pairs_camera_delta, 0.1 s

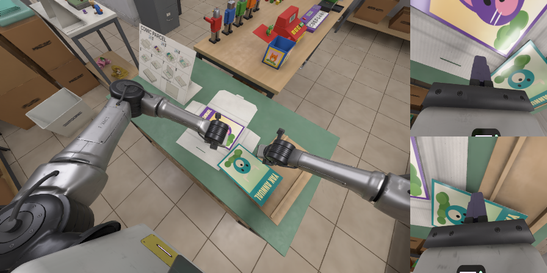R 274 84 643, 8 16 98, 96 26 -12, 0. L 53 27 671, 6 24 97, 96 26 -13, 0. Base. Camera 1529, 0 -43 -90

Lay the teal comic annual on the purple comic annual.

R: position x=+9 y=-4 z=+2 rotation rx=-1.5 ry=-4.1 rz=-8.6 grip=+1 | L: position x=+4 y=+30 z=-14 rotation rx=-1.6 ry=-4.7 rz=-8.9
